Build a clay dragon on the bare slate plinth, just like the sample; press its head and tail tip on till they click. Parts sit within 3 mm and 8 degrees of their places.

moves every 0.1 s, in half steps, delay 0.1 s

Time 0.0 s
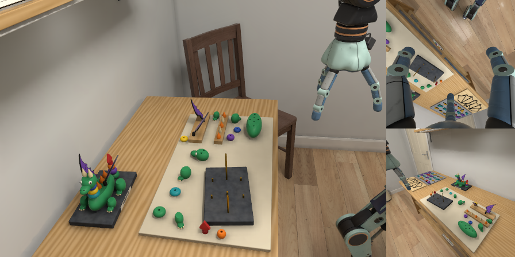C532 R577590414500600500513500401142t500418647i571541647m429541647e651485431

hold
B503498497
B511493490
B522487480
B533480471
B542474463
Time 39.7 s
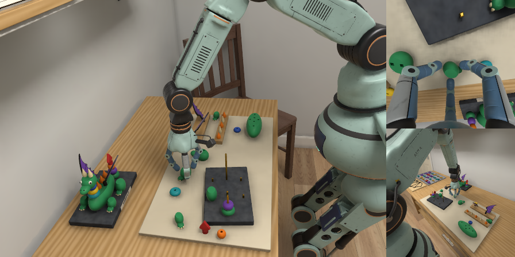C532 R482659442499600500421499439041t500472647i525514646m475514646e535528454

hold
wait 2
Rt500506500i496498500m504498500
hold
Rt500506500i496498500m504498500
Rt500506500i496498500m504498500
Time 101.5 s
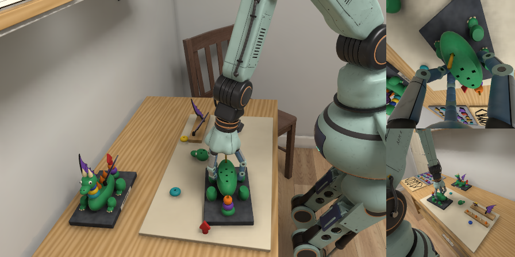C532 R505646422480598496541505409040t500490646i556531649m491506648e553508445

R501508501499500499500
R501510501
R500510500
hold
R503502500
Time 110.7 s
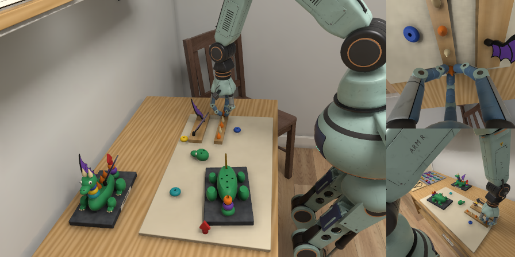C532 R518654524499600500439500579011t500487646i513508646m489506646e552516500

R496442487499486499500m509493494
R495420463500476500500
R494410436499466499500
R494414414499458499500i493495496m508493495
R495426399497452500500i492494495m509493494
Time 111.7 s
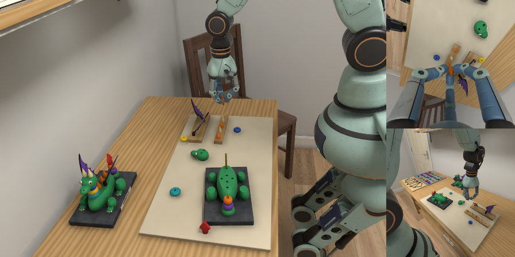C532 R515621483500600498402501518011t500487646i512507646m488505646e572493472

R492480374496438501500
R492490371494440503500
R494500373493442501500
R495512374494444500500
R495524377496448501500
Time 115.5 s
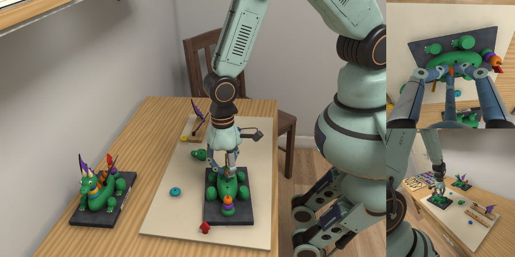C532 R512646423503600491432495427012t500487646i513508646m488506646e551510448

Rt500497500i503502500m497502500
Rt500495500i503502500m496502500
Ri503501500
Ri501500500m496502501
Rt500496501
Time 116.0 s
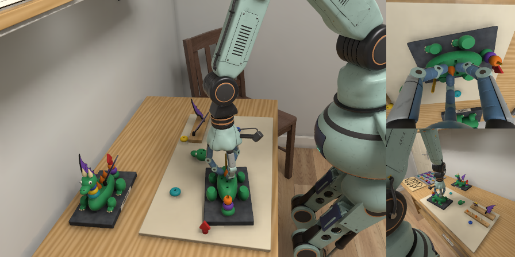C532 R512646423503600491432495427018t500485645i517510646m486507645e551510448

R500502500t500496502m496502502
R500490500t500496502i499500500
R500472500t500496502
R500444500m499501500
R501426504i501500500
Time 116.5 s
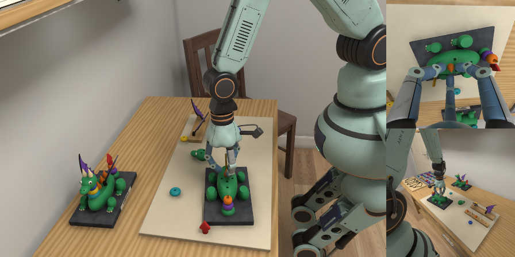C532 R512640423503600490432495427023t500480647i516510646m483509647e555506450

R501424521
R501432544501500499500m500501500
R502448579
R502466609503500500500
R504484625506500500500
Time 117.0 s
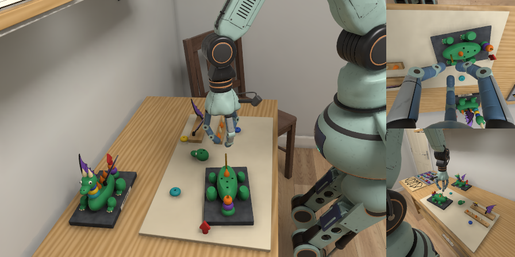C532 R513624440503600491432495427024t500480647i517510646m483510646e567496460

R504500630506500500500
R504514627506500500500
R504522630507500502500
R505532629507500502500
R505540623507500502500
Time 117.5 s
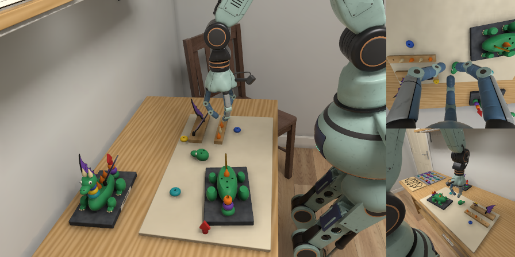C532 R514627475502600495432497427024t500480647i517510646m483510646e566497472

R504550622507500502500
R504558616507500502500
R503570600
R502576579504500501500
R502566548504500501500
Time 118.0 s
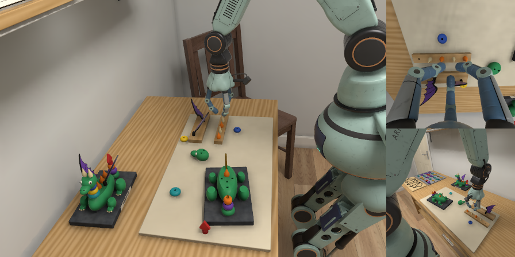C532 R514645505501600498432499427024t500480647i517510646m483510646e555507486

R501550521
R501528504
R501510501
hold
R500500500
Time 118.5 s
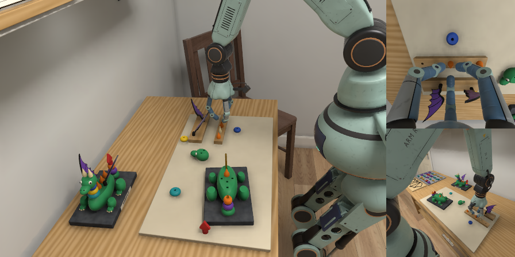C532 R515650506500600499432500427024t500480647i517510646m483510646e552511489

hold
hold
R497516500501498501500
R494532500
R494538500
R497532500
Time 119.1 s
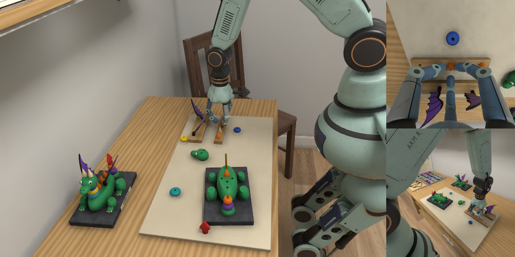C532 R514656506500600500432500426024t500480647i517510646m483510646e548515490

R500518500
hold
hold
R500502500t500506500i496498500m504498500
hold
Rt500506499i496498500m504498500
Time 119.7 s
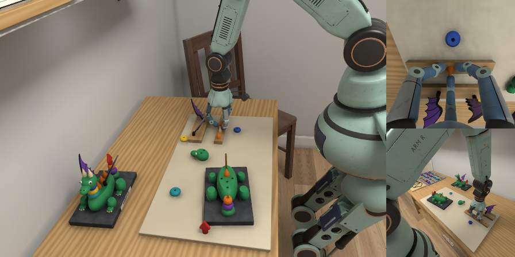C532 R514658506500600500432500426020t500483647i516509646m484509647e547517491

Rt500506500i496498500m504497500
Rt500505500i496498500m504497500
Rt500501500i499499500m501499500
Rt500504497i495497497m505497497
Rt500507495i491494494m509495494
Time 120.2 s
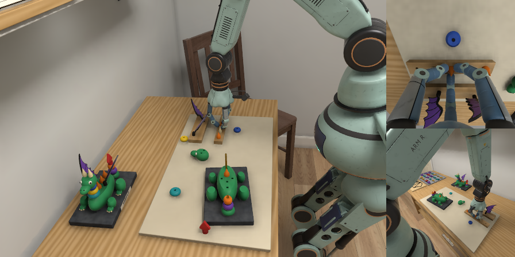C532 R514658506500600500432500426013t500486647i513507647m487507647e547517491

Rt500509495i489494493m511494493
Ri490494494
Rm510495495
hold
hold
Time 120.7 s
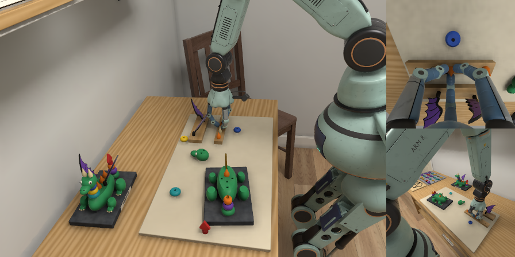C532 R514658506500600500432500426011t500487646i512507646m488507646e547517491

R500492500
R500486500
R500482500
R500478500
R499460499
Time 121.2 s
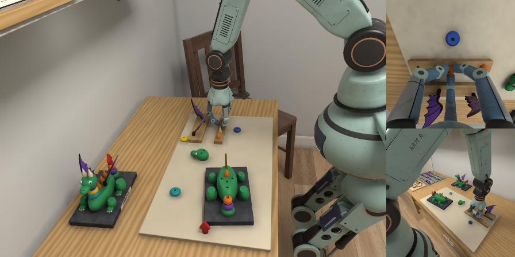C532 R514655506499600500432500426011t500487646i512507646m488507646e549514490

R500440494500496500500
R500426475501484499500
R499420450500472497500
R496424421500458497500
R496436398499448499500
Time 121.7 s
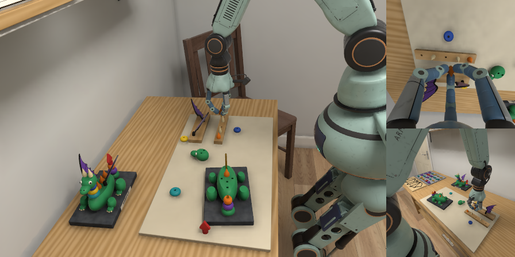C532 R514637498500600501444501417011t500487646i512507646m488507646e561501480

R498448383499438499500
R498458377497434497500
R496468373499430496500
R495476371497426497500
R495484371497426497500
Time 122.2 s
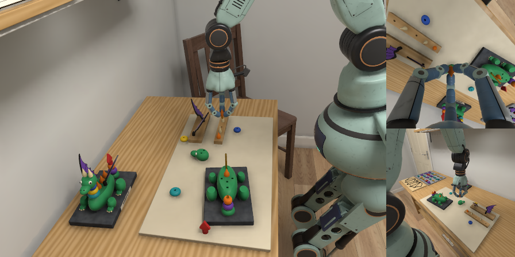C532 R513624462502600501509501400011t500487646i512507646m488507646e568495466

R496490370496426496500
R496500367496430496500
R495512368494434497500
R496528378496442499500
R498544391496452499500
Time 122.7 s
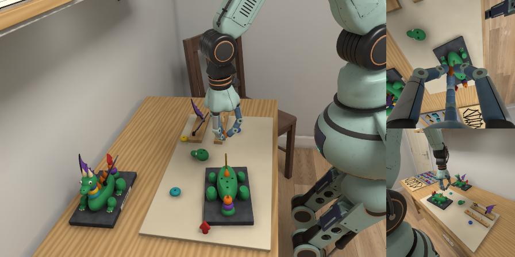C532 R512624431504600501562499422011t500487646i512507646m488507646e563499452

R498558424496466499500
R498568455496476499500
R499564482497488500500
R499550496
R500528500
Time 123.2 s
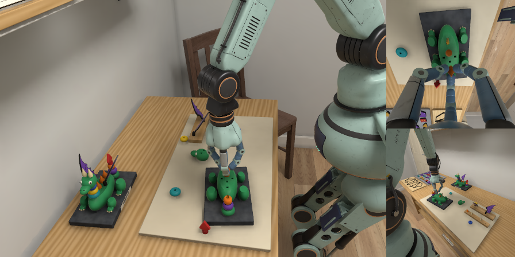C532 R512639416505600501579497439011t500487646i512507646m488507646e554509443

Rm509494495
hold
hold
hold
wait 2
R501504501499500501500
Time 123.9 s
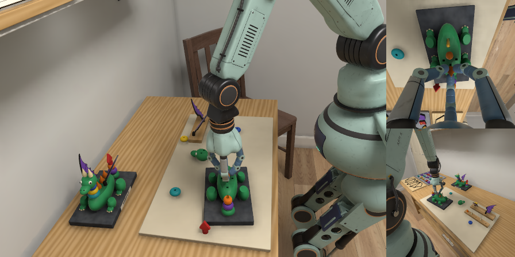C532 R512642416504600500579497439011t500487646i512507646m488507646e553509443

R500508503499498501500
R500510503
R500510500
R500508500
R500506500
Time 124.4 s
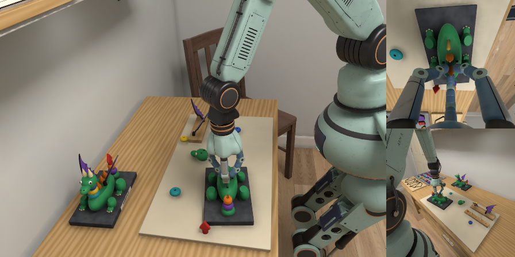C532 R512644417504600500580497440011t500487646i512507646m488507646e552511442

R500504500
hold
hold
R500508500
R500514500
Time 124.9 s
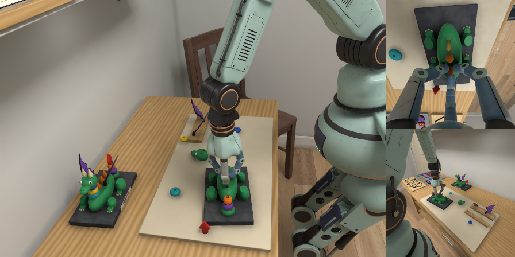C532 R512645417504600500580497440011t500487646i512507646m488507646e551511442

R500510500
hold
hold
Rt500504498i495496497m505497497
Rt500501500i499500500m501500500
Rt500498500i502501500m498501500
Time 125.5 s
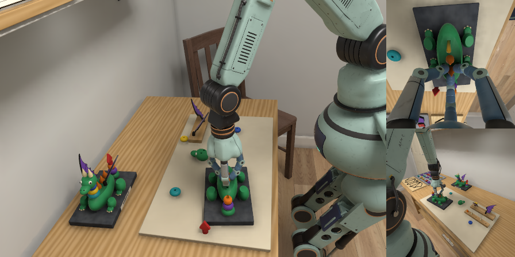C532 R512646417503600500580497439011t500488646i513507646m488507646e551512442

Rt500495500i503502500m496502500
Ri503502500
hold
Rt500497501i501500500m497501501
Rt500497501i501500500m497501501
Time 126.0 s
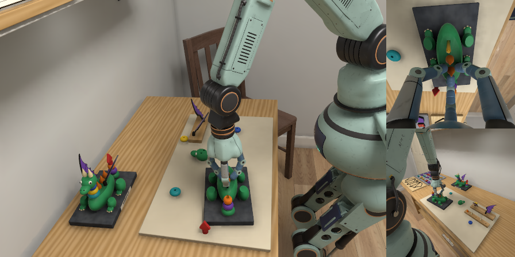C532 R512646417504600500580497439019t500484645i516509646m485509646e551512442

R500496500t500497501
R500482500t500496501m497502501
R499462504500502500500m499501500
R498442510500504500500t500499500
R499436531500508500500
R500438561500514500500
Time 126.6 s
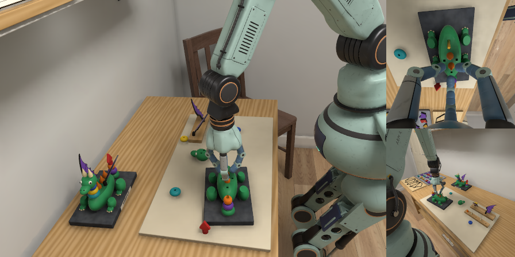C532 R512635420503600500577497437023t500480646i516509646m483510646e557505446

R499450588500520500500i501501500
R498468607501524501500
R497486620501528501500
R498500624501530501500
R498514624503530500500
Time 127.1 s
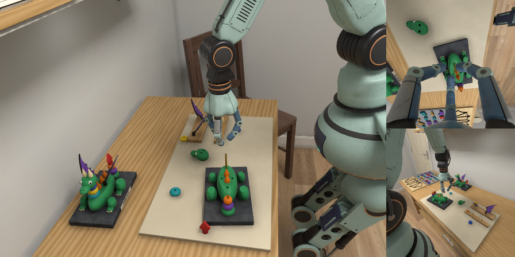C532 R511627445502600499563498422024t500480646i517510646m483510646e564498461

R498524622504530501500
R498536619503530503500
R497548615501528501500
R498560602503526500500
R499570582503522500500
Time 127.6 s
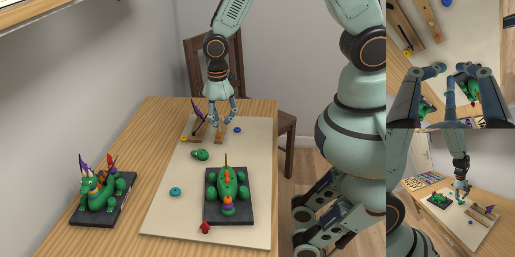C532 R511636478501600499539498408024t500480646i517510646m483510646e557503474

R499568557503514503500
R500556528503508503500
R501536510
R501516501500502500500
hold
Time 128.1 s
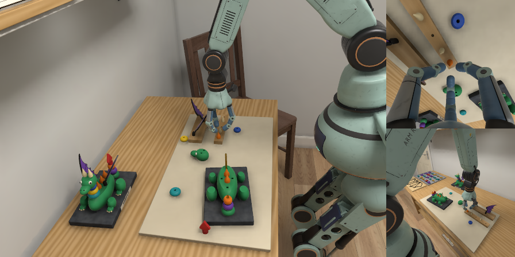C532 R510650488500600499530499405024t500480646i517510646m483510646e549511479

hold
hold
hold
R497518500503500500500
R496534501
R497538500
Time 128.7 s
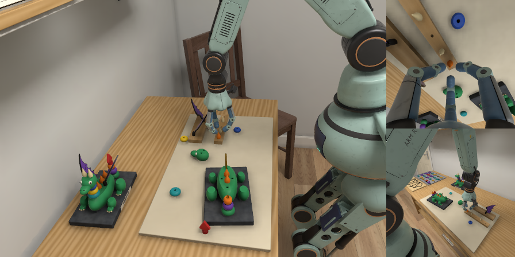C532 R510653488500600500530500404024t500480646i517510646m483510646e547513480

R499530501
R500518500
hold
Rt500500501
Rt500501500i497498499m502499500
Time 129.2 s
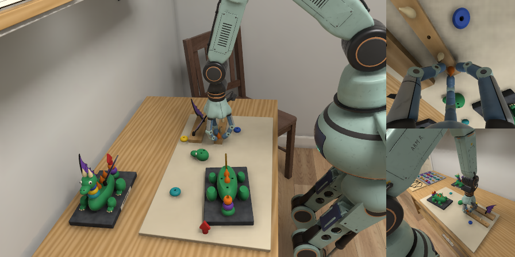C532 R510658488500600501530501404023t500481646i517510646m483510646e544516480

Rt500505498i493496497m506496497
R501500499t500508496i489493495m511494495
R501500499t500507497
hold
Rt500505499m505497498
Ri495498498
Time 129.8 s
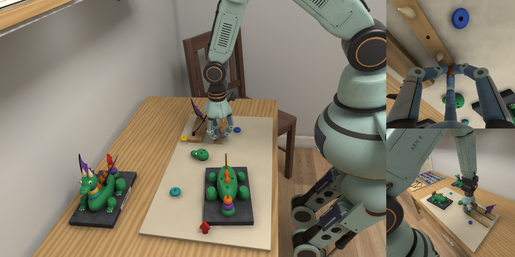C532 R510658488500600501530501404011t500485644i511506644m489506644e544516480

hold
Rt500504498
Ri495497497
R500500500
R500494500
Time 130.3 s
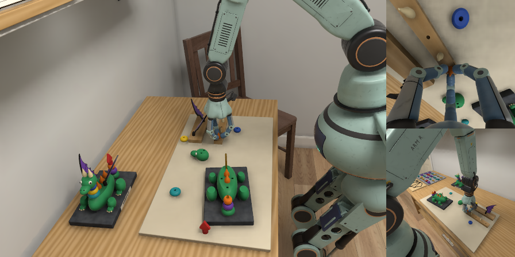C532 R510658488500600501530501404011t500486645i511507644m489506644e544516480

R500486500
R500482500
R501480499
R502464493500506500500
R499444482500516500500
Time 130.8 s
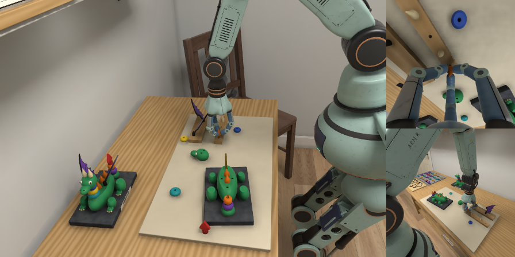C532 R510652487500600501528501404011t500486645i511506644m489506644e548512479

R499428453499528499500
R503420425499540499500
R502428404499552499500
R500438391499558499500
R502450384499562499500
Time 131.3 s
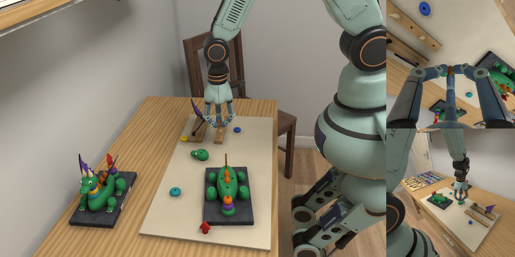C532 R511633466500600501488501401010t500486645i511506644m489506644e561500467

R502458381499566499500i495497498m505496497
R502468378497568497500
R501476374497568497500
R501488371499566499500
R501500374499560499500
